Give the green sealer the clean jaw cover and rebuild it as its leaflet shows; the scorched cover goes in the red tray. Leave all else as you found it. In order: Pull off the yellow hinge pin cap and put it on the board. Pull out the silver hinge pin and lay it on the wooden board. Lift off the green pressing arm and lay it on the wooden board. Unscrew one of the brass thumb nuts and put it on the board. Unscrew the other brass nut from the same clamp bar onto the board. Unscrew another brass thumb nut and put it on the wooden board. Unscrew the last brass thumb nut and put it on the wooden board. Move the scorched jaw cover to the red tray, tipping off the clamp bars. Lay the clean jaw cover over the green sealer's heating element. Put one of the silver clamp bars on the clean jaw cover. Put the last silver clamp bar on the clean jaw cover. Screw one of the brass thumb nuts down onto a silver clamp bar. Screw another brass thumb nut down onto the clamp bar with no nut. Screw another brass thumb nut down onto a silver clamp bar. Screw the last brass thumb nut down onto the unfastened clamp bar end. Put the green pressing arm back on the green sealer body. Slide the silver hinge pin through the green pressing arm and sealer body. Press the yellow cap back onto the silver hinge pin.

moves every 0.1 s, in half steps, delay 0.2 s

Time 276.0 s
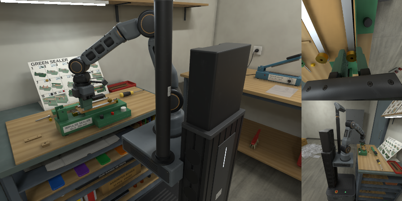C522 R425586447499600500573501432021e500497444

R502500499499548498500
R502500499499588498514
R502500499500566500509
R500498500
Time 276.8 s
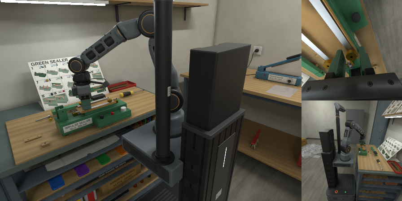C522 R425585447500600500538500407031e501497444

R498428521500414500500
R496432535500404500500
R491446555502400499505
R488462572502398499503
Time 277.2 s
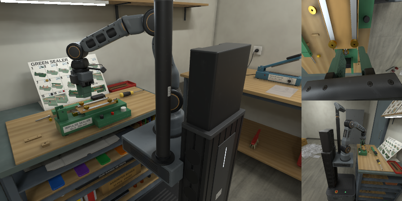C522 R424570450499600500580500440031e505496444

R487484581500398500500
R488504579500398500500
R489520568502400501500
R492532557502400501500
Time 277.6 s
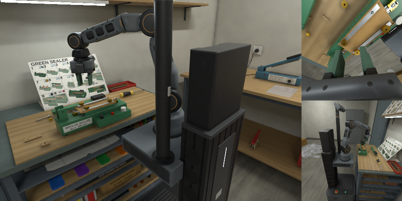C522 R422563466500600499599500513035e503497447

R493544546502398499500
R493554540502398501500
R495564533502398501500
R497570526502400499505
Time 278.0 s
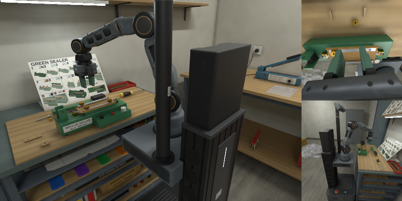C522 R420570477500600500569500573034e498499451

R497578520502400499500
R498582513501400502500
R498576509501412502500
R499566504500428500500
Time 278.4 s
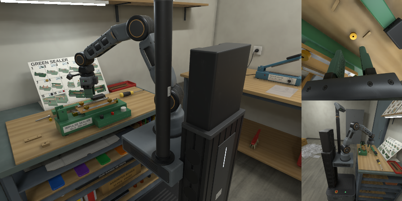C522 R419588484500600500488500599034e491501455

R501552502502444499497
R501538502502460501500
R500520500500478500500
hold
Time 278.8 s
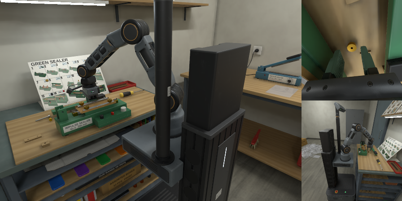C522 R419602485500600500441499580039e485505458

hold
hold
hold
hold
R500512500500502500497
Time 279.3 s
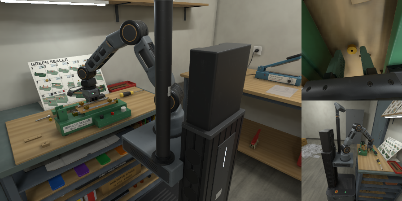C522 R419603485500600500436500577036e484505458

R500524500
R498530501500500500507
R500526500
R500516500501500502515
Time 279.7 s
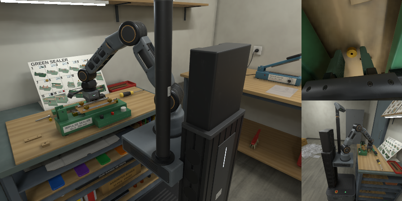C522 R419607485500600500436500577036e482506459

hold
hold
R500500500500500500473
hold
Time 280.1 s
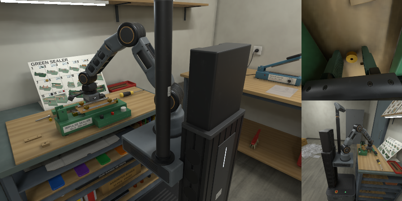C522 R419610485499600500436499577047e481507459

hold
hold
hold
hold
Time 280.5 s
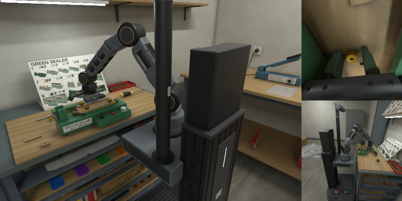C522 R419610485499600500436499577038e481507459

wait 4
R501498502500500500490
hold
R500486500500494500500
R500472500500484500500
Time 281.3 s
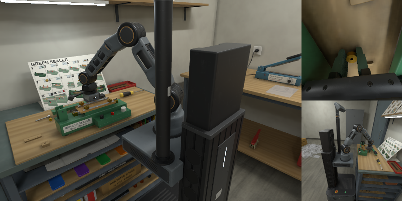C522 R419610485499600500436499577022e481507459

R502452499500460500500
R506436498500438500500
R509426495500420500500
R513424494500410500500
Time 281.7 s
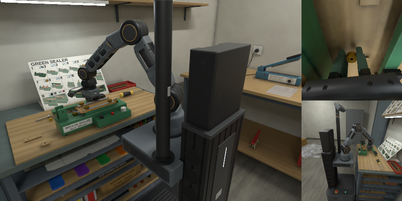C522 R419602485499600500421499561022e484505458

R521430494500406500500
R531440491500404500500
R538454487502402499500
R545468484502404499500
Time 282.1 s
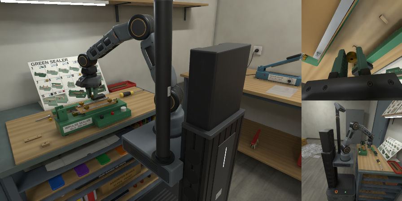C522 R423586483499600500400499496022e493501454

R549484483499414498500
R549498483499426498500
R540506486500446500500
R527506492500468500500
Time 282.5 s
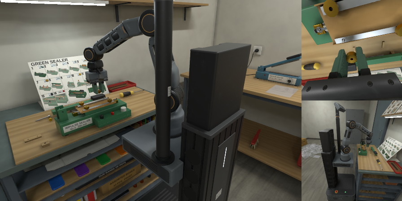C522 R432580480500600500421500439022e504497450

R512504497500486500500
R504502499
hold
hold
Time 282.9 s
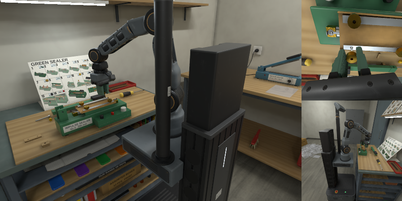C522 R438581478500600500442500419022e509496448

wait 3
R498500501
hold
R500500500
hold
hold
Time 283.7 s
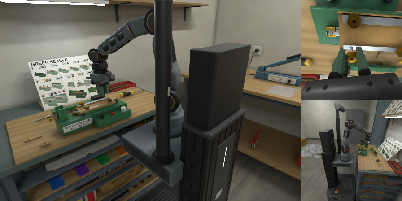C522 R438581478500600500441500419022e509496448

R500512500
R502524499
R502526499
R500520500
R500510500
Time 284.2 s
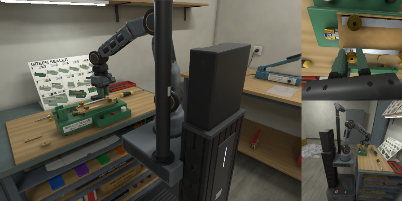C522 R438585478500600500441500419022e508496448

hold
hold
R500502500500548500500
R500502500500598500500
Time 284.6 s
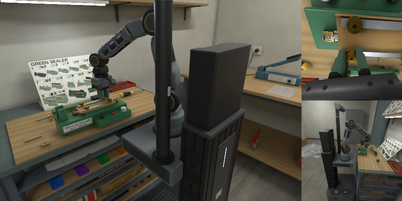C522 R438586478500600500441500419022e507496449

R500502500500616500500
R500502500500618500500
R500502500499618498500
R500502500498618499500
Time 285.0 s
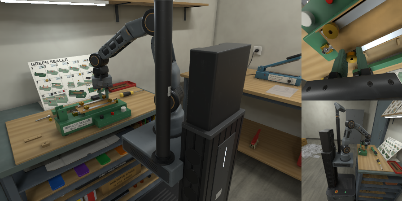C522 R438586478500600500403500476022e507496449

R500500500498618501500
R500500500500618500500
R500500500499616498500
R502500499499616498500
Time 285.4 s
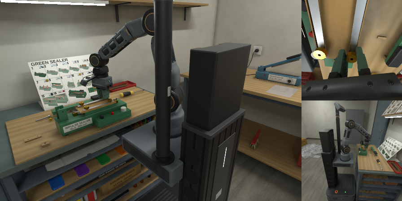C522 R438586478499600500421500562022e507496449

R502500499498616501500
R502500499498616501500
R502500499498616499500
R502500499498616499500
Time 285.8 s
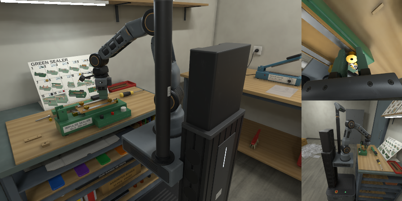C522 R438586478499600501499499600022e507496449

R502500499499618498500
R502500499500618500500
R502500499498616501500
R502500499498616501500
